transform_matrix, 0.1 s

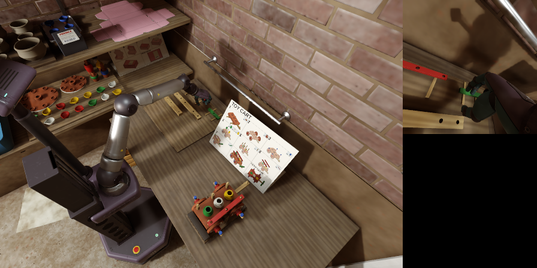R 716 151 904, 0 -1 -100, 96 -29 0, 34, tips 15 22 124, 24 71 125, 6 71 126, -10 40 66, -21 39 60. Base. Camera 169 -610 1865, 34 48 -81, 81 -58 -1
matrix: 0.289 0.957 -0.004 0.716 0.957 -0.289 -0.008 0.151 -0.009 -0.002 -1.000 0.904; gripper: 0.034; thumb: 0.015 0.022 0.124; index: 0.024 0.071 0.125; middle: 0.006 0.071 0.126; ring: -0.010 0.040 0.066; little: -0.021 0.039 0.060
base: 0.000 0.000 0.000

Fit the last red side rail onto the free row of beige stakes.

matrix: 0.170 0.985 -0.003 0.748 0.985 -0.170 -0.001 0.209 -0.002 -0.003 -1.000 0.892
